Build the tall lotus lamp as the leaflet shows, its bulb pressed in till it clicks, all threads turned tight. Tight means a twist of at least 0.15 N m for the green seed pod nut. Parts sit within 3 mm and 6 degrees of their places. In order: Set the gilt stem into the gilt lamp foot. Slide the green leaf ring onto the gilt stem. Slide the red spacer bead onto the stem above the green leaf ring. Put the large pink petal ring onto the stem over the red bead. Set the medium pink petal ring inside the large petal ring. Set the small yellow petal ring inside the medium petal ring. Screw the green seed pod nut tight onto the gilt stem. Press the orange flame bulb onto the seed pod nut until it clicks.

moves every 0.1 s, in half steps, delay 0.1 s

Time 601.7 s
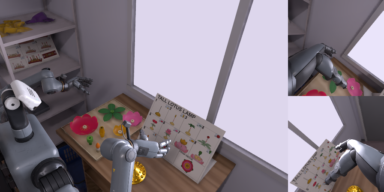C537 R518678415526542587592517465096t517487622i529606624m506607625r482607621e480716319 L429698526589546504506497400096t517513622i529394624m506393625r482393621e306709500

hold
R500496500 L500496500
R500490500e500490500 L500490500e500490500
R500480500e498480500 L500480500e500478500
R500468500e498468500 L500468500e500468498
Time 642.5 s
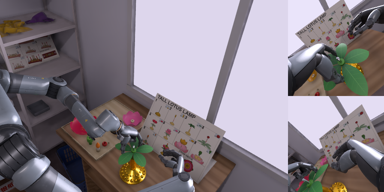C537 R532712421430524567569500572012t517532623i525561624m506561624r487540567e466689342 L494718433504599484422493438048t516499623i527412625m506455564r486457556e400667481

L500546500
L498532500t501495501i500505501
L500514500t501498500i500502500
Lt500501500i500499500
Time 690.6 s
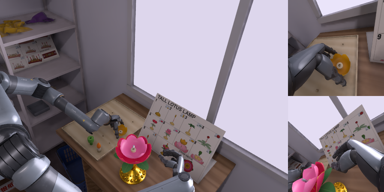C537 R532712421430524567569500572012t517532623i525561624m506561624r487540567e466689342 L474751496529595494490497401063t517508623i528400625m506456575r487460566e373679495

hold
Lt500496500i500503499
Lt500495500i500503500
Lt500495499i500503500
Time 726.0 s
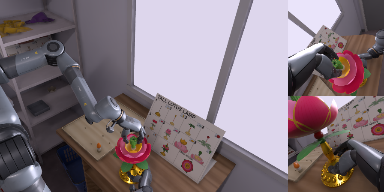C537 R499748426439541568567481572048t522517624i526577624m506586625r487541561e440704337 L496699429499600500404499473035t517479623i526428625m506427625r487460563e408622482

L506502500500392500500e544514418
L506504500500392500500
L504504502500392502500t500499500i500501500m500502500r500500504
L502506502500412502500t500495500i500505500m500505500
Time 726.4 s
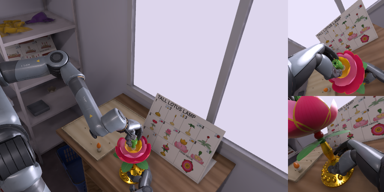C537 R499748426439541568567481572048t522517624i526577624m506586625r487541561e440704337 L497699429500600500454500411035t517479623i526428625m506427624r487460563e416626466

L502506500500442502500e515520439
L502504500500482502500i500499500m500505500
L500502500500522502500t500497500m500499500
L502502500500562502500t500498500i500503499m500502499
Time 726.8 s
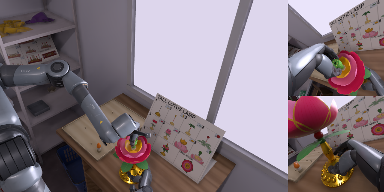C537 R499748426439541568567481572048t522517624i526577624m506586625r487541561e440705337 L497699429500600500483500401029t517475623i526429625m506430625r487460567e420630454

L504502500500592502500t501494499i499508499m500505498r500500498e474466581
L504502500498606502500t501491498i499510499m500507498r500500497
L502502498498610502500t501489498m500507498e460472586
L502502498500608500500t501489497r500500497
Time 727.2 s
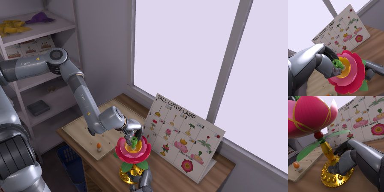C537 R500748426439541568567481572048t522517624i526577624m506585625r487541561e440704337 L496699429499600501425499434027t517474623i526430625m506431625r487460565e415625470

L502502498500608500500r500500497e457488568
L502502498498608502500r500500497
L500504498498604502500t502491498i499507498m500506498e474482531
L500504498498592502500t501496499i500503499m500503499r500499500e490458501
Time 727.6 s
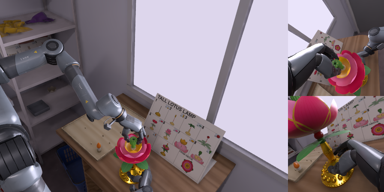C537 R500748426439541568567481572048t522517624i526577624m506585625r487541561e440704337 L496699430499600502400498509026t516473623i526430625m506431625r487460561e406621484

L502502498498572502500t500501500i500499500m500501500r500500502
L504502498500560500500i500499500m500499500
L504502498500548500500t500502500i500498500m500498500
L504502500498506502500t501502500i500497500m500497500
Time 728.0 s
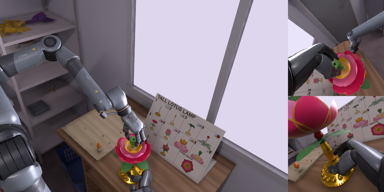C537 R499748426439541568567481572048t522517624i526577624m506585625r487541561e440704337 L496699429500600502419499558029t515476623i526429625m506430625r487460563e405617485

L504504502498462502500t501502500i500496500m500497500e498478494
L504504500500442502500t501502500m500498500e496494502
L504502498500432500500i500499500r500500501e500522508
L506502502500418500500t500502500i500501500r500500502
